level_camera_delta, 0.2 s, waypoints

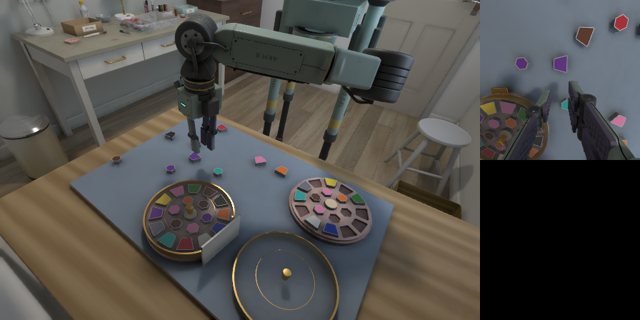R -70 384 496, -1 100 0, 72 0 69, 24. Base. Camera 1257, 4 66 75, 100 -7 0

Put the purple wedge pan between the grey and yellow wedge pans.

R477527524500500500508 B500500500
